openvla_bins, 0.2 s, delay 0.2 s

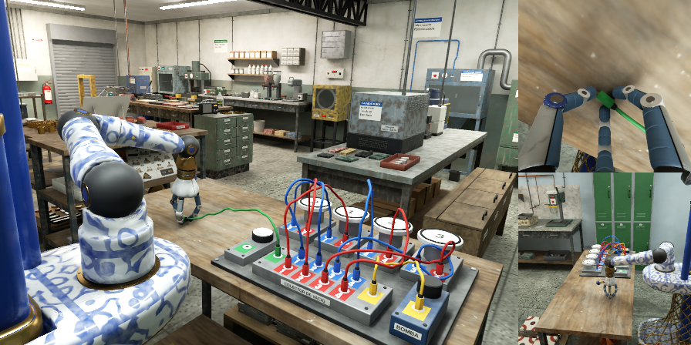R -256 154 1256, -12 94 33, 79 29 -53, 28, tips 0 -22 147, 19 11 146, -18 11 146. Base. Camera 1363, 3 -96 -26

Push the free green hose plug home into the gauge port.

128 128 128 128 128 128 39 128 128 128 125 126 128 131 126 128 128 128 128
